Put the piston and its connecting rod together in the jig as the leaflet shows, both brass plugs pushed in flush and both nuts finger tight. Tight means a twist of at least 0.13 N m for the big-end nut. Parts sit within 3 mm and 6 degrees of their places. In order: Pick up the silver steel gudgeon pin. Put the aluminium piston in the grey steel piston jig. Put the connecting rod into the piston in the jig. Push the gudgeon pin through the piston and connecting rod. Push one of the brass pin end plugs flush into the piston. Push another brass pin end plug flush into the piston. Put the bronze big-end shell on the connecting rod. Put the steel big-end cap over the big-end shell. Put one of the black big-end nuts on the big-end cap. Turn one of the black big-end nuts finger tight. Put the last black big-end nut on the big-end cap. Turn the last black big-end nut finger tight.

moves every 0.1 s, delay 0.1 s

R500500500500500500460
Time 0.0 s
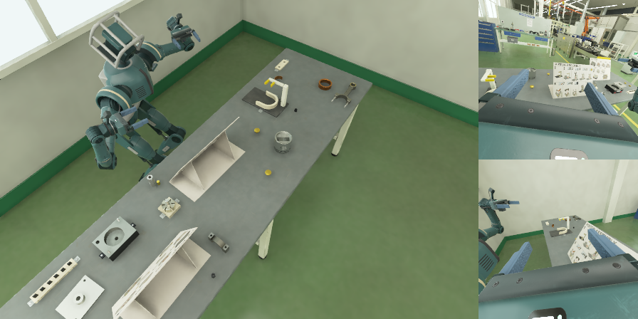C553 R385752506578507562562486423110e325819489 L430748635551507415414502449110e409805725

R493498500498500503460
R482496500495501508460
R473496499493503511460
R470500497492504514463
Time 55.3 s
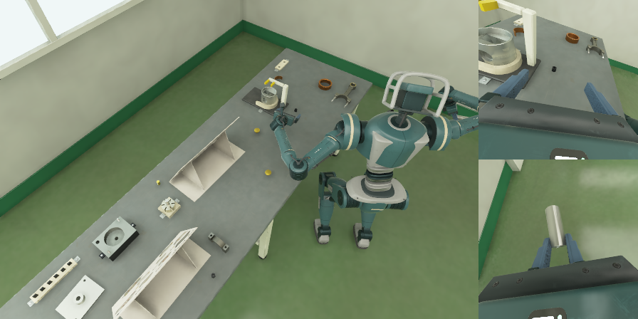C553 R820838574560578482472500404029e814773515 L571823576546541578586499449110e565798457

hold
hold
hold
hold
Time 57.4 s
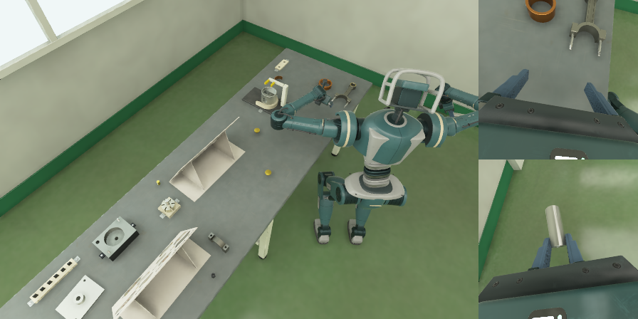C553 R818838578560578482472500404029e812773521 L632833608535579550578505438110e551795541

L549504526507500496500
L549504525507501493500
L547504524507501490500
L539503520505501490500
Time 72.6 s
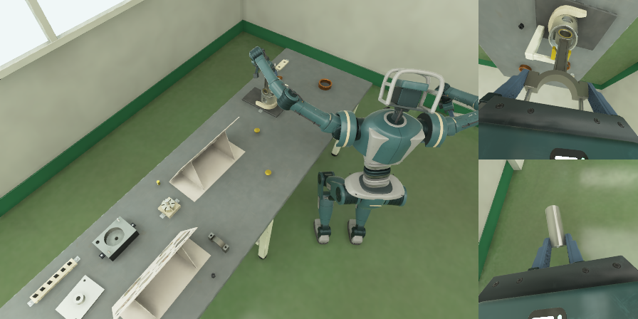C553 R818838578560578482472500404029e812773520 L538785617534585540421503561108e555755530

L511498512
L508501509
L505506505
L502507501
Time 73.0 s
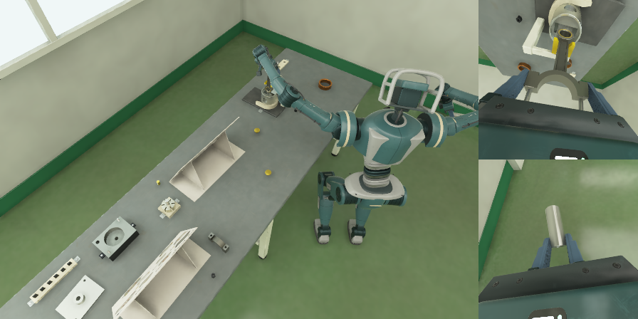C553 R818838578560578482472500404029e812773521 L542788622534585540421502561108e557754533

hold
L500498499
hold
hold
hold
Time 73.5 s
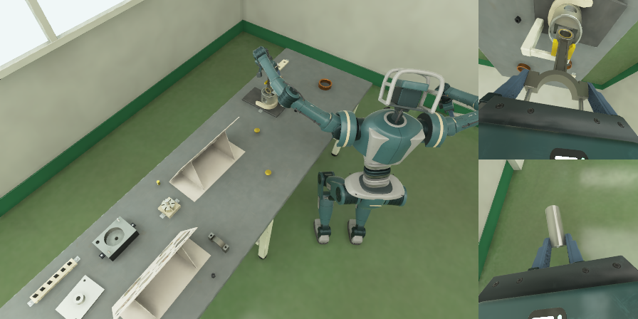C553 R818838578560578482472500404029e812773521 L542789622534585540421502561108e556754533

L501500499
L501505499500500501500
L500508499
L500506499
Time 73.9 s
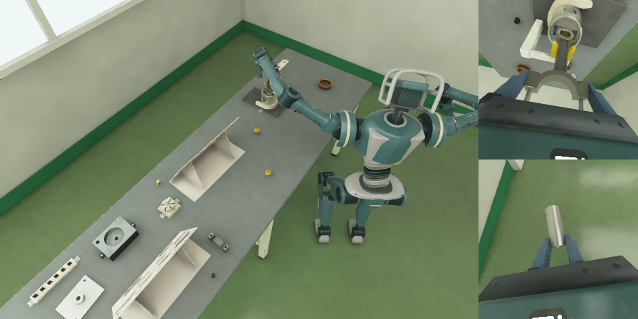C553 R818838578560578482472500404029e812773521 L543792622533586540421502561108e556755532

L500502498
hold
L500497499
hold
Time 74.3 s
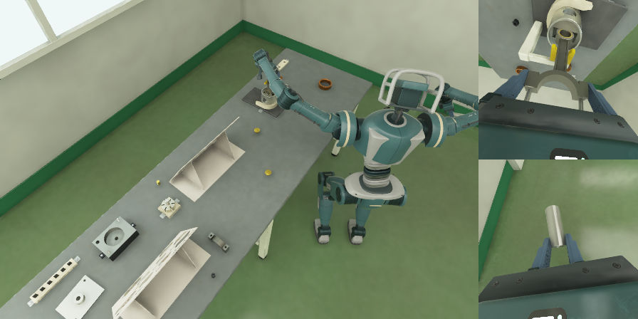C553 R818838578560578482472500404029e812773520 L543793622533586540421502561108e555756532

L500499499
L500507499
L500515498
L500517498
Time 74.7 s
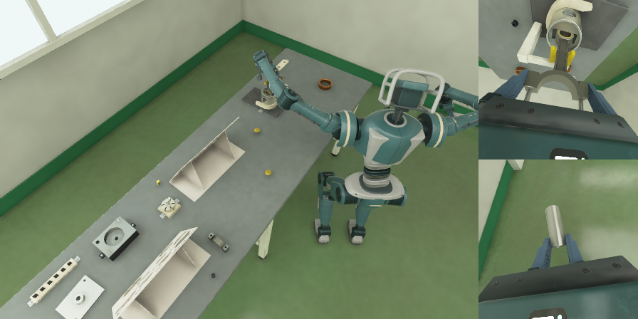C553 R818838578560578482472500404029e812773520 L543797622533586540421502561108e554757531

L500513499
L500509499
L500506499
L500502498
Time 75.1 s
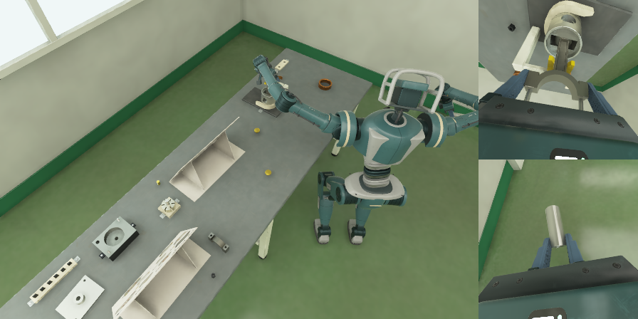C553 R818838578560578482472500404029e812773520 L543803622533586540421502561108e553759530

hold
hold
hold
R494493505 L500501499499500500510
